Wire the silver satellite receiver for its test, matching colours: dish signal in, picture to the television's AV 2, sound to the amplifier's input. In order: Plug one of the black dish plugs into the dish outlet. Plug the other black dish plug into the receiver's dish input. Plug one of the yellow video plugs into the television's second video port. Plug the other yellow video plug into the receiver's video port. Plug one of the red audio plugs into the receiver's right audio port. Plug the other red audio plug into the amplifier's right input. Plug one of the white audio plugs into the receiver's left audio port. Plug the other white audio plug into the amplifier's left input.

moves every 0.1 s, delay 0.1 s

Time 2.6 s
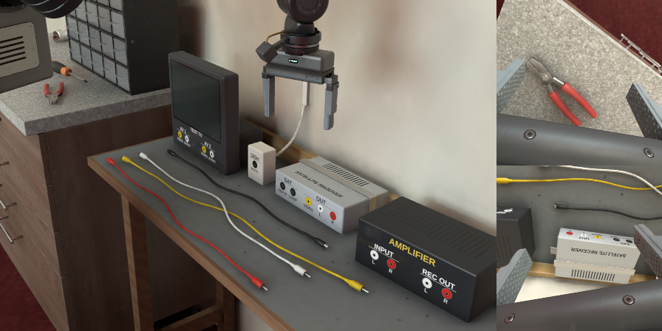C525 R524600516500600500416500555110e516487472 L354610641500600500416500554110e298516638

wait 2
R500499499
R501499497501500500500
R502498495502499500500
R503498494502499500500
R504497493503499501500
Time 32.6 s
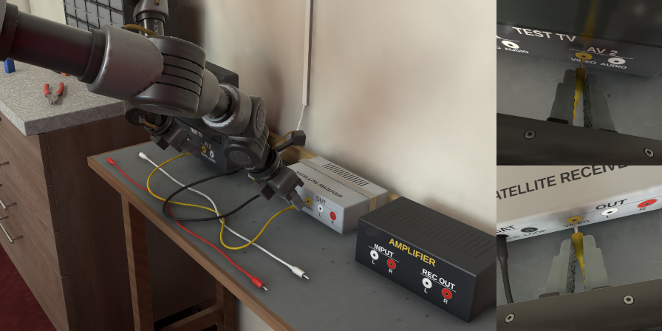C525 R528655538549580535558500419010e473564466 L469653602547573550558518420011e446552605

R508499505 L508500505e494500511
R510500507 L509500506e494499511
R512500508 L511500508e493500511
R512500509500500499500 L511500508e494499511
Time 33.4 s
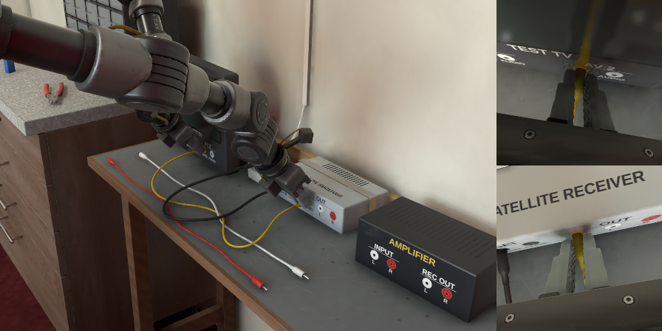C525 R531655540548581534558500419010e468566474 L472653604546574549557518420011e441553613

R510499506 L509500506
R506499504 L505500504
R502499501 L502500501e497507501
R500499500 L500500500e495509503
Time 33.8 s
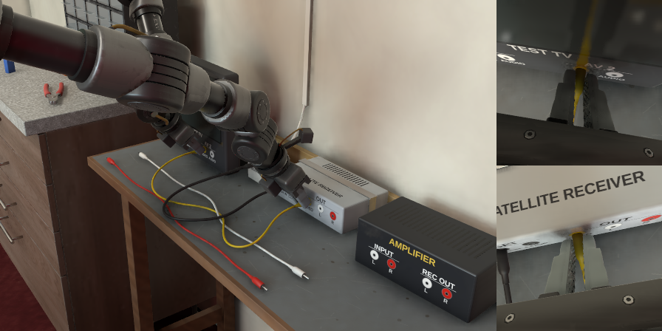C525 R531655540548581534558500419010e470565472 L472653604546574549557518420011e441554613

R499499499 L499500499e495508505
hold
hold
R499499499
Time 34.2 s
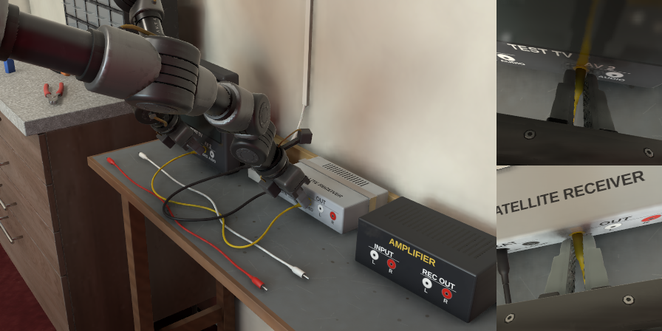C525 R531655540549580535558500419010e471565470 L472653604547573549557517420011e439556614

hold
hold
R499499499500500500516 L499500499500500500516
hold
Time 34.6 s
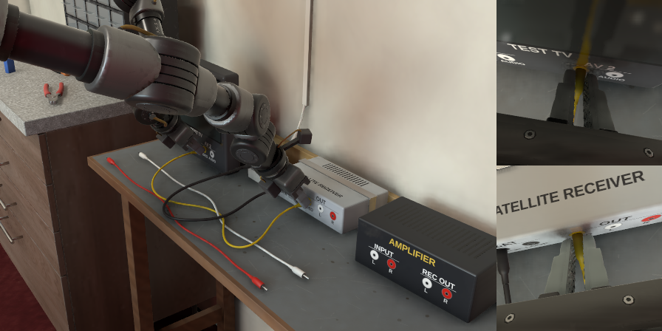C525 R531655540549580535558500419010e471565470 L472653604547573550557518420011e439556614

hold
hold
R499498499 L498498499
R496494497 L496494497
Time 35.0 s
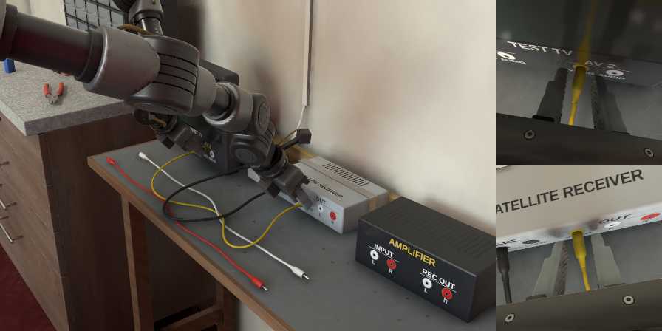C525 R530655540549580535558500419026e471565470 L471653604547573550557518420027e439556614

R490486490500501500511 L491488493499499500512
R483478481500503500500 L487483489499497501500e514490487
R476472467500507500500 L482480489498494502500e522480477
R470469454500511500500 L480479492497490503500e525470474
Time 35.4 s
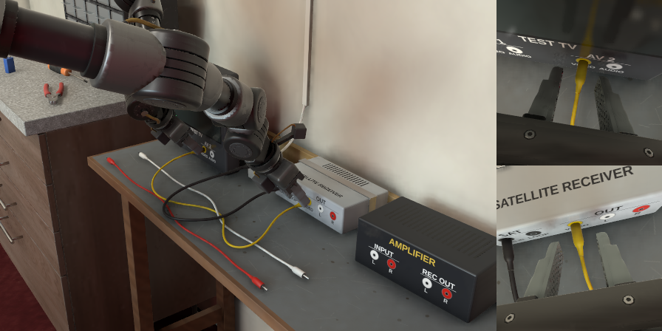C525 R527650536550580534557500418037e476560462 L468649602546574549558517421039e441555612

R467467444500515500500 L477481497495486504500e518469480
R464467439500517500500 L475483500494484505500e512469488
R466472441500519501500e506489466 L473487502494481504500e509473491
R469479447500523501500e502496486 L471491501494477503500e509475486
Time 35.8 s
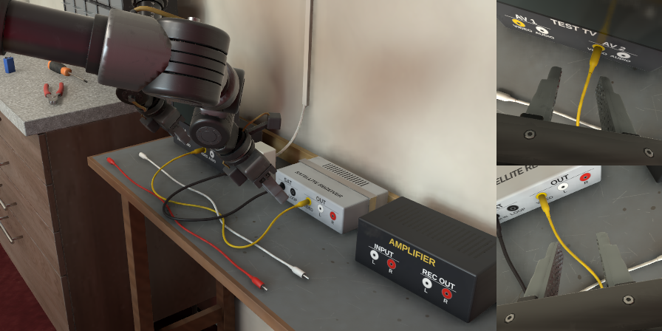C525 R514638516555580525541500409037e483552442 L460642599534579551570515430039e448544604

R477490457499528500500e500498514 L468496501496472500500e512484481
R484502468499533500500e497495541 L464500500498466498500e512491476
R490511477499537500500e494488559 L461504501500461496500e509501481
R493516482499539500500e490484565 L460506502501458496500e503507492
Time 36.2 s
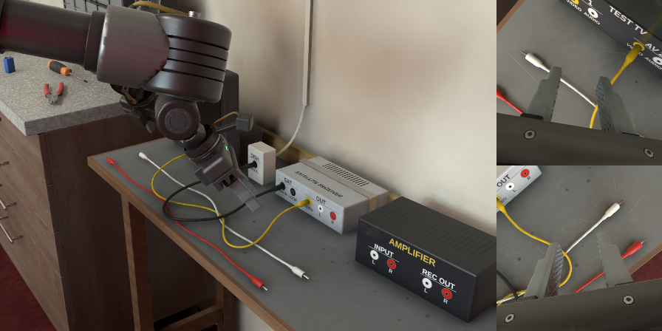C525 R505633498560580505507501400037e483550444 L447639600515582555590511459039e453537598

R493518483498540500500e486488562 L458508502502456496500e498512502
R494517484498541500500e483495555 L458508501503456496500
R494518484499540500500e483504542 L462509500504458496500
R496519486500536500500e484513532 L468512500503462497500
